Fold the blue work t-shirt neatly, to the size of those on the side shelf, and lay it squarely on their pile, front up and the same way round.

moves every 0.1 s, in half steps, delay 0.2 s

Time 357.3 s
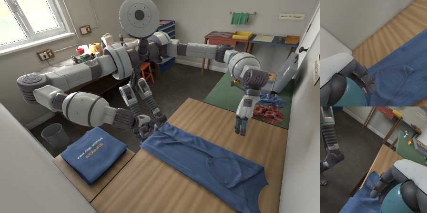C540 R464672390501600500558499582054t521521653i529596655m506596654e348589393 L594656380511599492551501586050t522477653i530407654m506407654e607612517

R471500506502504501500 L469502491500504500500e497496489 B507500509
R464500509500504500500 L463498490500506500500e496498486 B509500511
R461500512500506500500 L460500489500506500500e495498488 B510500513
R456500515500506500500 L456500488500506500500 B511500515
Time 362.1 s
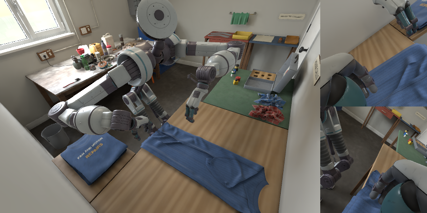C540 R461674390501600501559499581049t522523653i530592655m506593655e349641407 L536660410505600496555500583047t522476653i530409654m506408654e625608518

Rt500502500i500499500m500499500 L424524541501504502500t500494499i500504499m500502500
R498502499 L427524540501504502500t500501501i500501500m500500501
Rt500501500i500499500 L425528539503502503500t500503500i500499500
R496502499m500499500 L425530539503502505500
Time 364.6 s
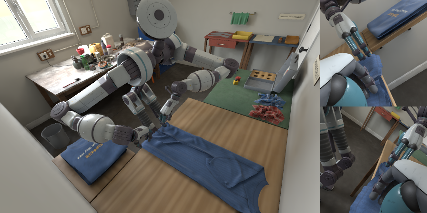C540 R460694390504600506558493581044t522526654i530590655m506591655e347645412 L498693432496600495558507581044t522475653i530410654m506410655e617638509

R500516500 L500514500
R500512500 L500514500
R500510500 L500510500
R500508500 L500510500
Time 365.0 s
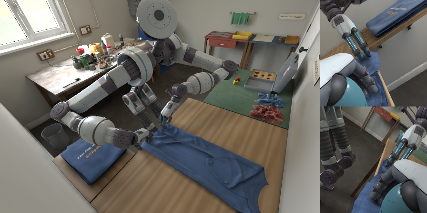C540 R460699390504600507558492581044t522526654i530590655m506591655e347645412 L498698432495600493558508581044t522475653i530410654m506410655e617643512

R500506500t499500500
hold
hold
hold
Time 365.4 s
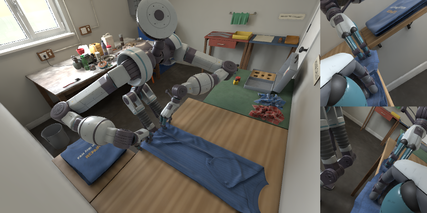C540 R460699390504600506558493581044t522526653i530590655m506591655e347645412 L498699432495600493558508581044t522474653i530410654m506410655e617645513

hold
L500504500
L500508500
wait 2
R502506501t500501500i500499500 L499508496t500498500i500503500m500502499
R503506503t500506499i500495499m500498499 L497508495t500495499
R503506505t501516497i500489498m500495499 L496508493t501485498i500508499m500505499
R505506505t501520496i500488498m500494499 Lt502481496i500509498m500506499
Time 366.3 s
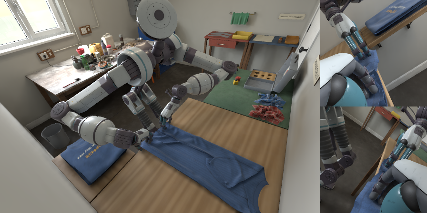C540 R460699390504600506558493581045t522525653i530590655m506591655e347645412 L498699432496600494558508581044t521474653i530410654m506410655e617644512

Rt502525493i500486496m500492498 L498506493t502474494i500514497m500509498
R503502503t502523493i500485496m500490498 L497502495t502476492i500516495m500510497e499498498
R503500505i500487496m500491498 L497502495i500514496m500509498
R503500505t501511497i499490498m500493499 L497502495t501489497i500510498m500507499
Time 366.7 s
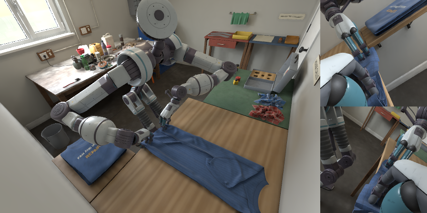C540 R460700391504600506558492581015t523545649i530577652m506584653e347645412 L497700431496600494558508581017t523456650i530420653m506417653e616645511

R503500505t501512496i499488497m500494499 L497500495t501490497i500510497m500506499
R503500505t501513495i499487496m500495499 L497500495t501488496i499512497m500507499
R503502505t501515494i500485495m500494499 L497502495t501486495i499513496m500507499
R503502505 L497502495t501485495i499514496m500507499
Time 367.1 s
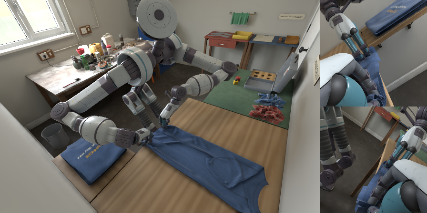C540 R461700392504600507558492581000t523553648i529573652m506574651e347645412 L496700430495600493558508581001t523447648i530427652m506425652e616645510

R505500505t501516494i500484495 L496500493t501484494i500515495m501507498
R507502506t501517493i500484494m500495499 L494502492t502483493i500516494m501507497
R505502505t501518493i500483494 Lt502482493i500517494m501507498
Rm500495499 L499502498
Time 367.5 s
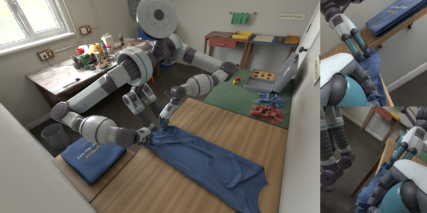C540 R462700393504600507558492581000t523553649i530572653m506571651e347645412 L496700429495600493558508581000t523447649i529426653m506428653e615645509

Rt501519492i499482493 Li500518494
Rm501495498 Lt501481492m500508497
Rt502520492i498482493m501495498 Li499519493
Lt501480492
Rt502520492i499481493m500495498 Lm500508497
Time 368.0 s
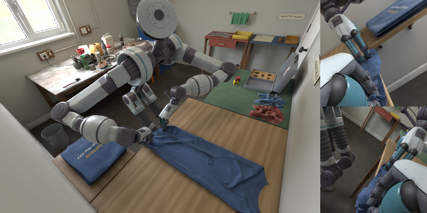C540 R462700394504600507558492581000t523553649i530571654m506569652e348645412 L495700428495600493558508581000t524448650i530427654m506430653e615645508

Rm500494498 Lt501479491
Rt502521491i500480492 Li500520492
Ri500480492m500494498 Lt502479491m501508496
R501500498 L500500500
R501494498 L498496499
R501488498t503522491i500479492 L498488501
R501480498m501493497 L497478503
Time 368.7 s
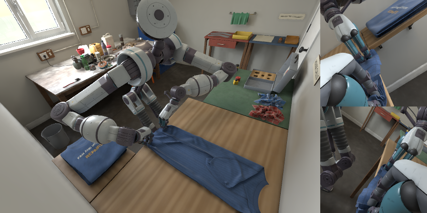C540 R462699394504600507558492581000t522553650i529571654m505568653e348645412 L495699429495600493558508581000t524448650i530427654m506430654e615645508

R501470498 L497470503
R502462499t503523490i500478491m501493497 L498462501
R505456497499500498500 L499456502e506464487
R508452494 L499450502501500498500
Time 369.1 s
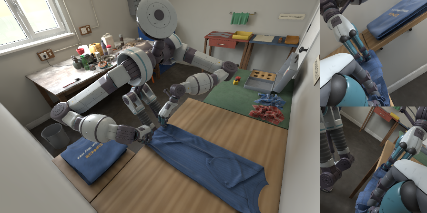C540 R462694394504600506558492581000t522553651i529571655m506568653e348645411 L494695429495600493558508581000t524448650i530427654m506430654e615643507

R510446493m500493497e506484479 L502446501
R513446489e510482472 L502446499
R515446490 L507446496
R518448486t502524490 L510446494
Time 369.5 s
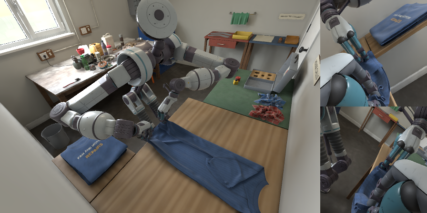C540 R464684392506600506558492581000t523553651i529571655m506568653e348644409 L494684429496600493558508581000t524448650i530427654m506430654e616635504

R519448485 L512446493498500499500
R521448483m501493497 L515448492
R524448482499500498500t502524489i499477490m501492496 L518450488
R528450481 L520452487501500498500e508450502
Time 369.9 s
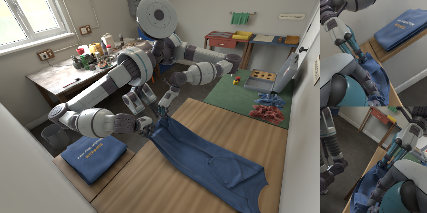C540 R468673389505600506558492581000t523553651i530571655m506568653e352641402 L496673428496600492558509581000t524448650i530427654m506430654e618627504

R529454479 L523452484e509448505
R531454478i503477491 L528454481
R534456476 L533456478
R536456477e527458456 L536456475
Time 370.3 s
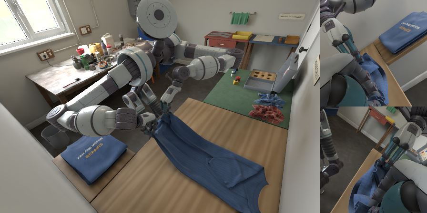C540 R473663385506600505558492581000t521553651i526571655m506567653e356637394 L501662425497600492558508581000t524448650i530427654m506430653e620617504

R537458473t503525489 L539456473498500499500m500508496
R539460473 L541460472
R541460472499500498500 L542462470
R544464471 L544464469501500498500
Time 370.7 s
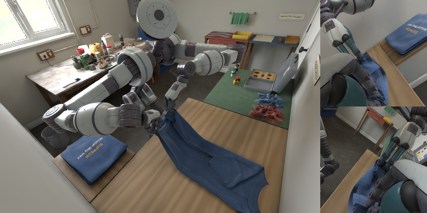C540 R481654379506600505558492581000t522553651i532569655m506567653e362629384 L508653420497600492558508581000t524448650i530427654m506431653e621610508

R544466469 L544466469t501479491e506472514
R544468469 L547466467
R546470469 L549468466
R548472468499500498500 L549472466498500499500t501479491i499520492
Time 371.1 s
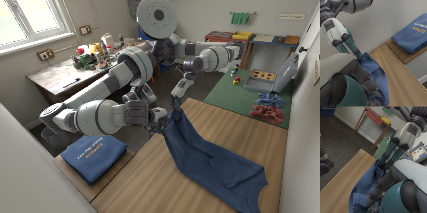C540 R490646373507600505558492581000t523553651i532569655m506567653e370620376 L517646413498600492559508581000t524447650i530427654m506433652e623605511

R551474467 L550476464
R549476466 L550478464m500506498
R550478464 L552480463499498498500t501479491e501488504
R552482463 L554482463i498521492e499488502
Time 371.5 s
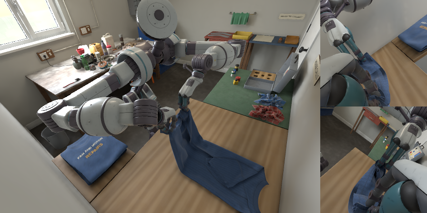C540 R500640366508600505558492581000t523553651i532569655m506567653e378610368 L527640406498600491559508580000t525447650i531427654m506435652e623603513

R553484465 L554482463t501478490m501504498e500496500
R553488465499500498500 L554488463i498522492e499500498
R554488463 L555488461m501505498
R552492463e549460481 L555490461499500498500
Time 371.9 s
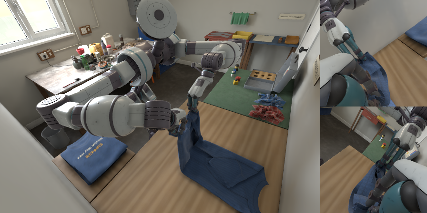C540 R510636358508600505558492581000t523553651i532569655m506567653e388599362 L538636398499600491558508581000t524447650i530427655m506436652e623602513

R551496465498502499500e551470481 L555496461t501477490i499522491
R554498463 L555498461
R554498463497500497500 L555500461
R554502463 L555504461e496506486
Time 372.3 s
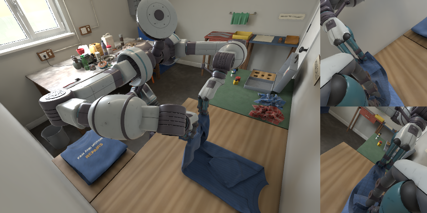C540 R521635350508600504558492581000t523553651i532569655m506567653e398591358 L550635390500600491559508581000t524447651i530428655m506436652e623602512

R553506465 L555504461499500498500t501476489e496504486
R553508465 L552506463e496506491
R551510465 L552510463e494510484
R551512465 L552512463e494510484
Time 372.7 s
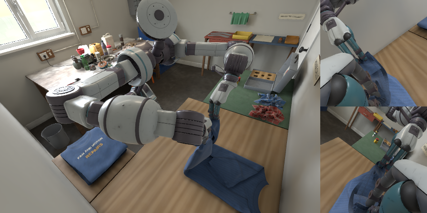C540 R532636343509600504558492581000t523553651i532569655m506567653e410584354 L561635382500600491559508580000t524447651i531427655m506436652e622604509

R550518464 L551516465498500499500e494514484
R549518466 L551518465e495514488
R548520468 L549520466499498498500
R548522468497500497500 L547524467499498498500
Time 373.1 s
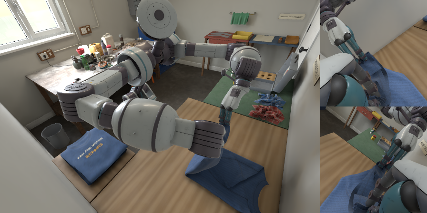C540 R542638335509599504558492581000t523553651i532569655m506567653e422581351 L571638374500599490559508580000t524447651i531427655m506436652e621606506

R547526467 L547524467
R544528469 L547528467499500498500
R544530471 L544530469
R541532472 L542532470e490514483
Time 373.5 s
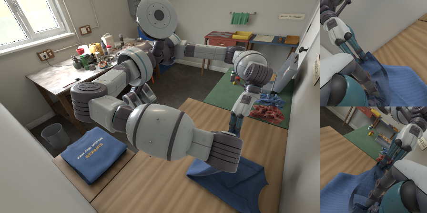C540 R552643328510599503558492581000t523553651i532569655m506567653e434580350 L581643367501599490559508581000t524447651i531427655m506436652e619610502

R539536473i497478491 L541534472e490512483
R538536475499502498500 L539536473499500498500e489516480
R536540475m500492497 L536540475e489520480
R534540474 L536540475e488520482
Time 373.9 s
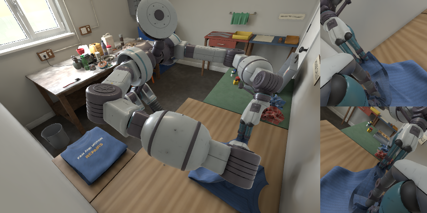C540 R560650322510599503558492581000t523553651i533569655m506567653e446582349 L590650361501599489559508580000t524447651i531427655m506436652e617613497

R533542478 L532542476e487522480
R533544480t502526488m501492496 L531542478499500498500e487522480
R528546481499500498500 L528546481e488522484
R526546482 L526546482e488522484
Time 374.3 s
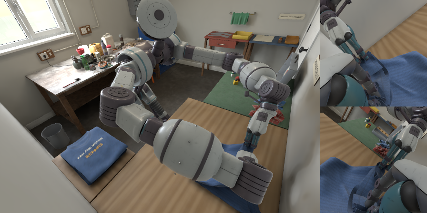C540 R567659317511599502558492581000t523553652i534568655m506566653e456586348 L597658356502599489559508580000t524447651i531427655m506436652e614618493

R523548484 L523546484e487522486
R521552485496500499500 L521548483499498498500e487524486
R518552486 L521552485e487524486
R518552488 L518552488e489524489
